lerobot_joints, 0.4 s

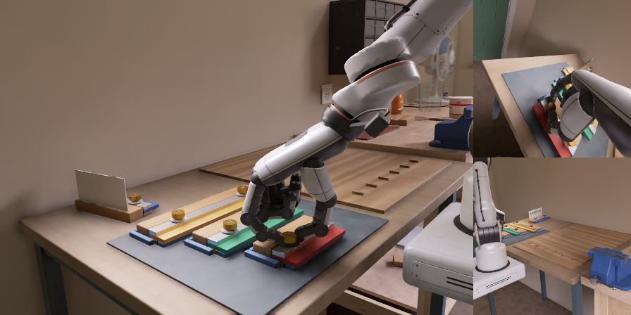R joints -68 -10 138 -58 35 68, 306 382 33, 0 -1 -100, 87 49 -1, 5, tips 17 47 155, 32 83 157, 9 63 98, -14 58 88, -31 58 79. Torso joints 435. Camera -38 858 317, 67 -71 -24, -73 -68 -4
{"j1.pos": -68.0, "j2.pos": -10.0, "j3.pos": 138.4, "j4.pos": -58.5, "j5.pos": 35.4, "j6.pos": 67.8, "grip.pos": 4, "thumb_x.pos": 17.3, "thumb_y.pos": 46.7, "thumb_z.pos": 155.3, "index_x.pos": 31.7, "index_y.pos": 83.5, "index_z.pos": 156.6, "middle_x.pos": 9.1, "middle_y.pos": 62.8, "middle_z.pos": 98.3, "ring_x.pos": -13.9, "ring_y.pos": 58.0, "ring_z.pos": 88.1, "little_x.pos": -30.6, "little_y.pos": 58.1, "little_z.pos": 79.4, "t1.pos": 434.8}

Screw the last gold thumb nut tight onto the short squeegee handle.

{"j1.pos": -68.1, "j2.pos": -10.0, "j3.pos": 138.4, "j4.pos": -58.6, "j5.pos": 35.5, "j6.pos": 67.9, "grip.pos": 3, "thumb_x.pos": 25.4, "thumb_y.pos": 44.6, "thumb_z.pos": 155.1, "index_x.pos": 25.7, "index_y.pos": 86.3, "index_z.pos": 156.4, "middle_x.pos": 9.1, "middle_y.pos": 62.8, "middle_z.pos": 97.7, "ring_x.pos": -13.9, "ring_y.pos": 58.0, "ring_z.pos": 87.8, "little_x.pos": -30.1, "little_y.pos": 58.1, "little_z.pos": 79.0, "t1.pos": 434.8}
